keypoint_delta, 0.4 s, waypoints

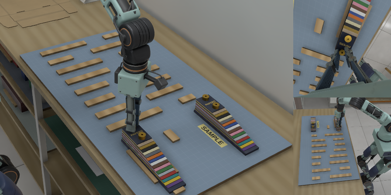R 6 808 964, 1 100 0, -32 0 -95, 18. Base. Camera 894, 3 60 80, 100 -5 0

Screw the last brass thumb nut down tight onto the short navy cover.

R500500500504500513496500488 B500500500
